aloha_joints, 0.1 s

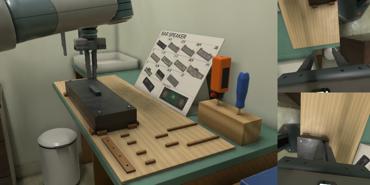R joints 98 -5 -97 81 -81 83 3, 558 162 882, 0 0 -100, 99 -15 0, 13. L joints 96 62 -84 102 95 -100 -57, 574 411 952, 0 -1 -100, -99 14 0, 70. Torso joints 610. Base. Camera 97 -878 1167, 54 78 -31, 82 -57 -1
[1.677, 1.083, -1.475, 1.789, 1.659, -1.738, -0.997, 0.55, 1.702, -0.080, -1.697, 1.416, -1.420, 1.451, 0.055, 0.10, 0.610, 0.000, 0.000, 0.000]

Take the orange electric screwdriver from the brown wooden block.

[1.677, 1.084, -1.475, 1.789, 1.659, -1.738, -0.997, 0.55, 1.702, -0.079, -1.697, 1.419, -1.421, 1.450, 0.057, 0.10, 0.610, 0.000, 0.000, 0.000]
